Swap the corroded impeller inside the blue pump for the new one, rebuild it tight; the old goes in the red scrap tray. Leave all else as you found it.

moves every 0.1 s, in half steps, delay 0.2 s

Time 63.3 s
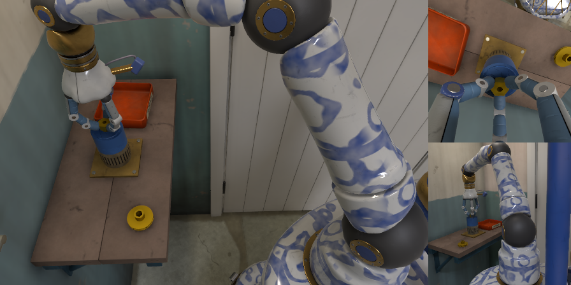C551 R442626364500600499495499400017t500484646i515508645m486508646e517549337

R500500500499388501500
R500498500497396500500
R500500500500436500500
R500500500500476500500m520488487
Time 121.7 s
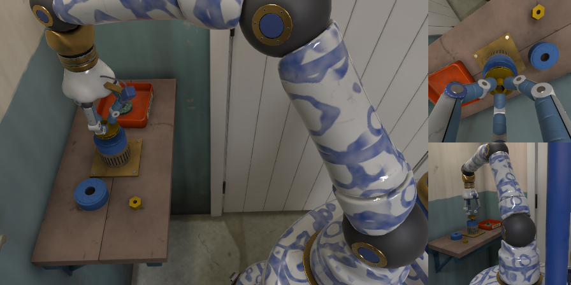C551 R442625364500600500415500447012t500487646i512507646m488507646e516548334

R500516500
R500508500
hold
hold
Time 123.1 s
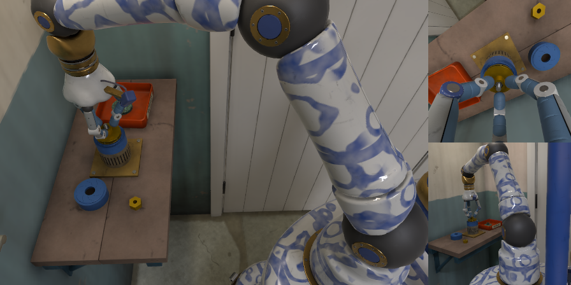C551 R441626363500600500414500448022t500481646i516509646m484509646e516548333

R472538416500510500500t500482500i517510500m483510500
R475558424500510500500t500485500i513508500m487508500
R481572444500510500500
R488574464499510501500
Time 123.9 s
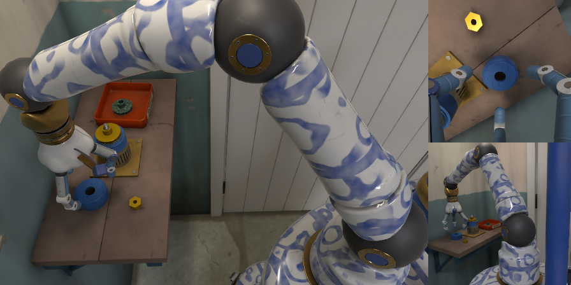C551 R433643338500600500408500461084t500450646i543525646m457525646e508550325

hold
hold
R501508499500498500500t500503500i498498500m502498500
R501518499t500505500i496497500m504497500
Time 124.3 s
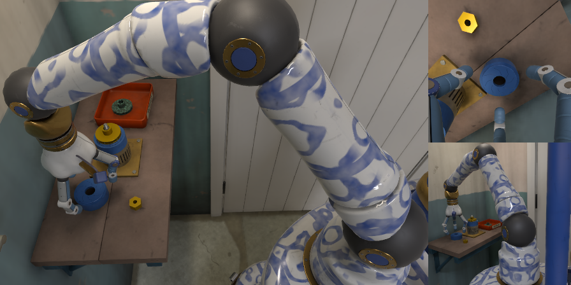C551 R433645338500600500407500463084t500450646i543525646m457525646e507550325

R500524500t500505500i496497500
R500526500t500505500i496498500m504498500
R500520500t500505500i496498500m504498500
R500510500t500505500i496498500m504498500
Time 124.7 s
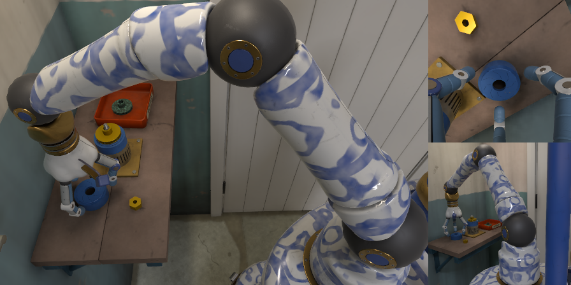C551 R434649338500600500407500463075t500454646i540522646m460523646e506552326

R500504500t500504500i496498500m504498500
Rt500504500i496498500m504498500
Rt500504500i496498500m504498500
R500498500t500499500i496498500m501500500
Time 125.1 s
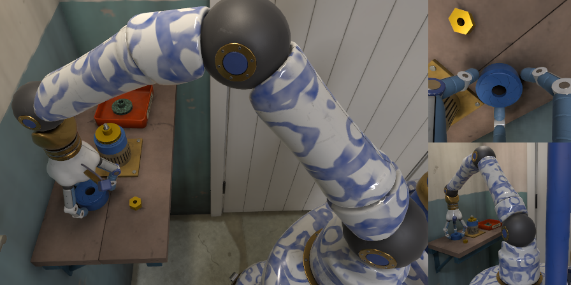C551 R434651338500600500407500463066t500460646i536520646m464521646e506552326

R500488500t500503499m504497499
R500474500t500509498i489494497m512493497
R501450501500496500500t500516496i482490494m519489494
R502428507500492500500t500516496i481489493m520489493
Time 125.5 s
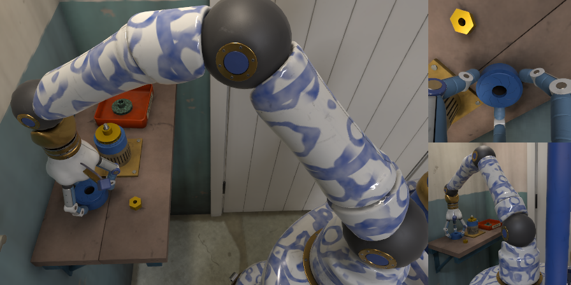C551 R434649338500600500407500462062t500462646i533519647m466519646e506551326

R506408517500492500500
R511400529500492500500m519489494
R516406551500492500500
R523422569499492499500
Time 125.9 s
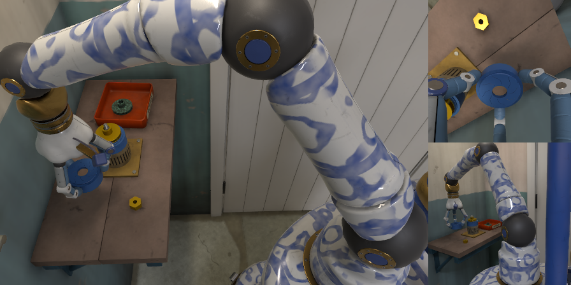C551 R434633341500600500409500458060t500463646i533519646m467519646e510548325

R526450580499490499500
R526478583500490500500
R522498567500492500500
R514510543501492499500
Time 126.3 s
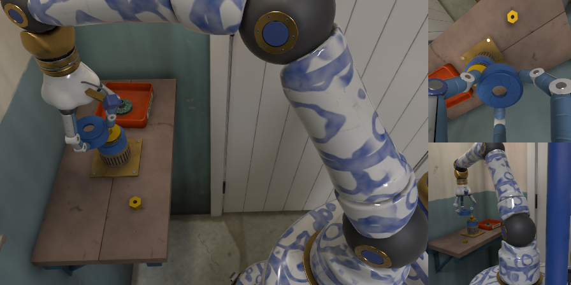C551 R440618358499600500413499451060t500463646i533519646m467519646e516546330

R506510520
hold
R500500500500500500500
R500498500
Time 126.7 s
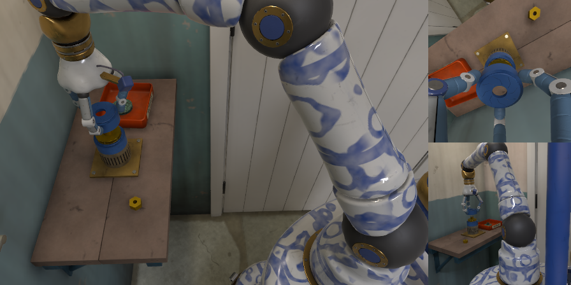C551 R442620364500600500415500447060t500463646i533519646m467519646e516547332

R500500500
R501510499
R500524497
R500534497
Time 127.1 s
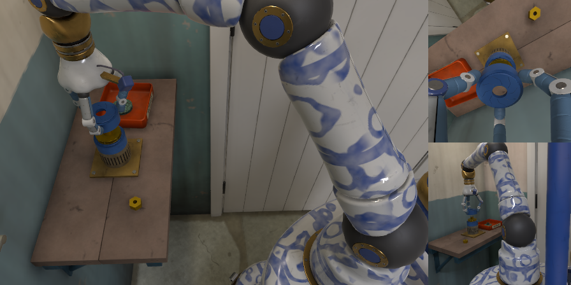C551 R442620364500600500415500447060t500463646i533519646m467519646e516547332

R501540499e500506511
R500534500
R500524500
R500516500
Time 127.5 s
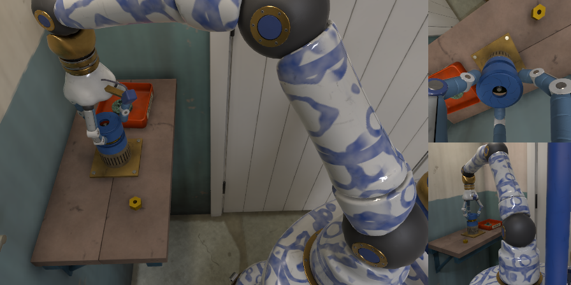C551 R442628364500600500415500447060t500463646i533519646m467519646e516548333

R500512500
R500508500
hold
hold
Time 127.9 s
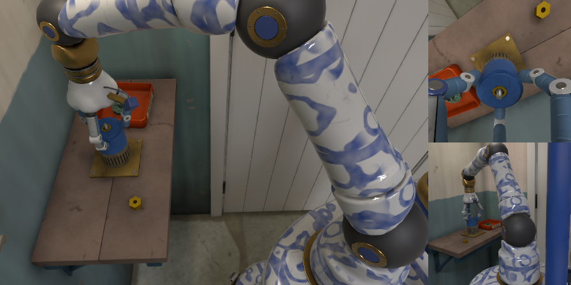C551 R442631364500600500415500447060t500463646i533519646m467519646e515549334

Rt500508498i490495498m510494498
Rt500501500i500500501m501500500
Rt500499500i501500500m499500500
R500502500t500498500i501501500m499501500
R500494500t500498500i501501500m499501500
R501482499t500498500i502501500m498501500
R503460494500494500500t500492500i507504500m493504500
R509446484500488500500
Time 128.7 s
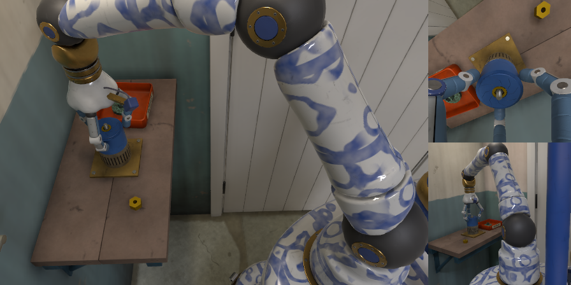C551 R442631364500600500415500447065t500460646i535520646m465521646e516548334

R524460454500480500500m496502500
R538482425500474500500
R543510411500470500500
R542534415499470499500
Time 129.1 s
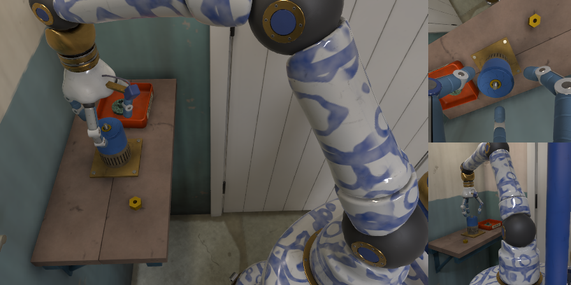C551 R446622357500600500422500438079t500452646i541523646m459524646e522542328

R538558425499468499500
R532572437499468499500
R521580454499470499500
R513578471499470499500
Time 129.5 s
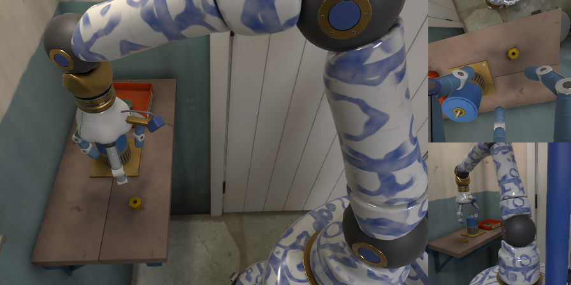C551 R453629341500600500436500424080t500452646i541524646m459524646e528538323

R508562486500470500500
R503540494499472501500
R501520499499482501500
R500506500500494500500
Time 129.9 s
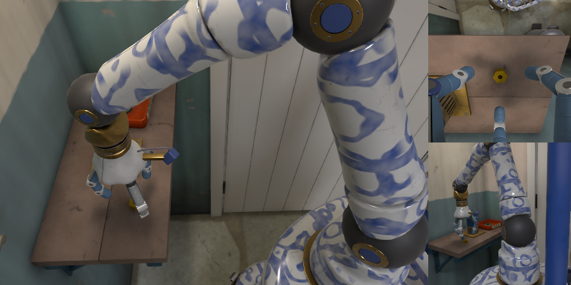C551 R457646334500600500457500410080t500452646i541524646m459524646e524539324

hold
hold
R499506501t500503500i498499500m502499500
R499514501500502500500t500508500i493496500m507496500
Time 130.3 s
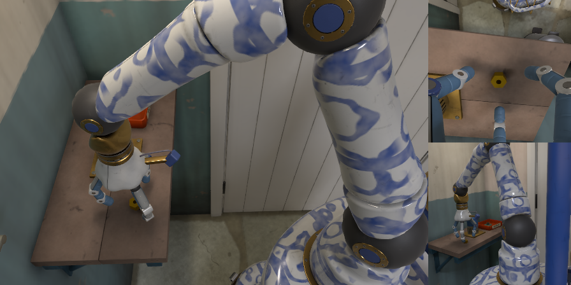C551 R457648333500600500462500407080t500452646i541524646m459524646e524540324

R499518501t500512500i490494500m510494500
R500518500t500512500i490494500m510494500
R500514500t500512500i490494500m510494500
R500508500t500511500i490494500m510494500
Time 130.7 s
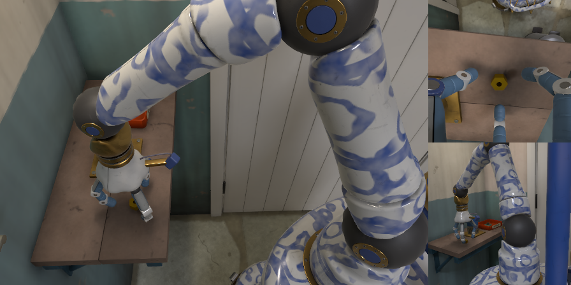C551 R457650334500600500461500408066t500459646i536521646m464521646e523541325

Rt500511500i490494500m510494500
Rt500511500i490494500m510494500
Rt500512500i489494500m510494500
Rt500510500i490494500m510494500
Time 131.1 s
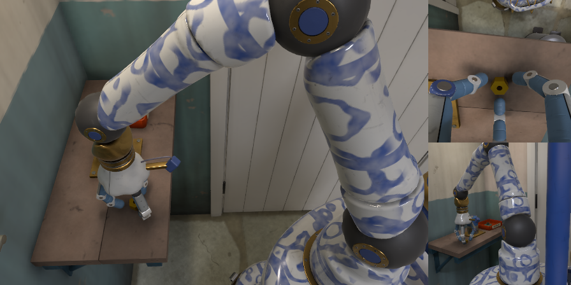C551 R457653334500600500461500408038t500474646i524514647m476514647e522541326

Rt500505498i493496497m507496497
Rt500510494i485492491m515492491
Rt500517489i477487484m522487484
Rt500518490m523487485
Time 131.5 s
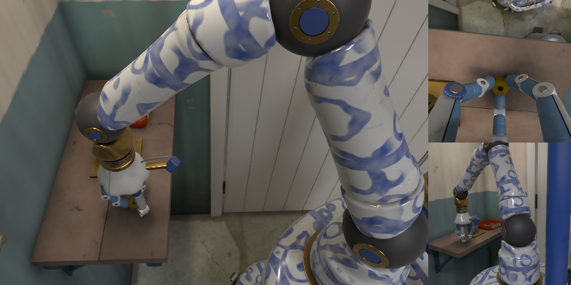C551 R457652334500600500461500408019t500484647i516509647m484509647e522541326

R500490500t500517491m522488486
R500478500500496500500
R500454503500484500500
R497432509500474500500
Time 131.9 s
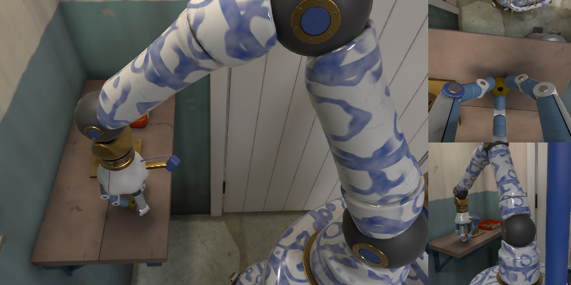C551 R457650334500600500462500407017t500485645i515508646m485508646e523541325

R491420519500470500500
R485414530500468500500
R479418543499468499500
R472428556499468499500
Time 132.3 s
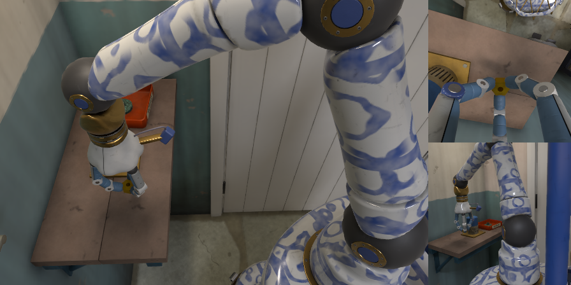C551 R455634338499600500483500401017t500485645i515508646m485508646e528538324

R466442567500468500500e484520540
R462454575500468500500
R461472582500470500500
R461490576500470500500
